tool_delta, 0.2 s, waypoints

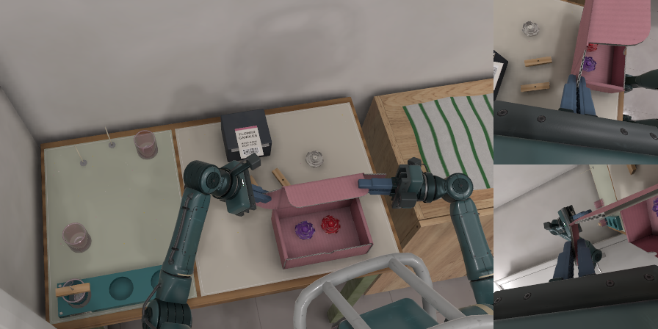R 290 1143 541, -100 4 3, 3 99 -16, 8. L 68 1189 534, 66 74 13, 18 1 -98, 2. Base. Camera 1353, 2 89 46, 100 -2 0

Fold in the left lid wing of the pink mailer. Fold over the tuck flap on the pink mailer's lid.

R501512501506500474501 L500500500499500500498 B500500500
